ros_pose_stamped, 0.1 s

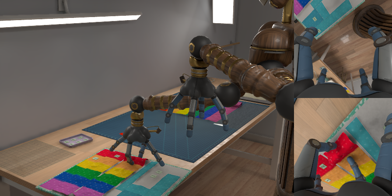R 651 176 24, 2 0 -100, 20 98 0, 55, tips 0 -40 177, 145 0 158, 0 34 177, -144 0 159. L 318 438 341, 0 0 -100, 0 -100 0, 195, tips 0 110 179, 110 0 179, 0 -110 179, -110 0 179. Camera 79 1729 787, 31 -91 -26, -95 -33 2
right_pose: {position: {x: 0.6514, y: 0.1758, z: 0.0236}, orientation: {x: 0.098, y: 0.995, z: -0.001, w: 0.012}}
right_gripper: {position: 0.0545}
right_thumb: {thumb_x: 0.0000, thumb_y: -0.0403, thumb_z: 0.1769}
right_index: {index_x: 0.1453, index_y: 0.0000, index_z: 0.1582}
right_middle: {middle_x: 0.0001, middle_y: 0.0338, middle_z: 0.1771}
right_ring: {ring_x: -0.1439, ring_y: 0.0000, ring_z: 0.1591}
left_pose: {position: {x: 0.3178, y: 0.4385, z: 0.3407}, orientation: {x: 1.000, y: 0.000, z: -0.001, w: 0.001}}
left_gripper: {position: 0.1954}
left_thumb: {thumb_x: 0.0000, thumb_y: 0.1098, thumb_z: 0.1788}
left_index: {index_x: 0.1098, index_y: 0.0000, index_z: 0.1788}
left_middle: {middle_x: 0.0000, middle_y: -0.1098, middle_z: 0.1788}
left_ring: {ring_x: -0.1098, ring_y: 0.0000, ring_z: 0.1788}

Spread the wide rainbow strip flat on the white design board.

right_pose: {position: {x: 0.6516, y: 0.1717, z: 0.0225}, orientation: {x: 0.098, y: 0.995, z: -0.003, w: 0.012}}
right_gripper: {position: 0.0338}
right_thumb: {thumb_x: 0.0000, thumb_y: -0.0308, thumb_z: 0.1751}
right_index: {index_x: 0.1373, index_y: 0.0000, index_z: 0.1642}
right_middle: {middle_x: -0.0001, middle_y: 0.0227, middle_z: 0.1732}
right_ring: {ring_x: -0.1358, ring_y: 0.0000, ring_z: 0.1651}
left_pose: {position: {x: 0.3181, y: 0.4384, z: 0.3408}, orientation: {x: 1.000, y: 0.000, z: -0.001, w: 0.000}}
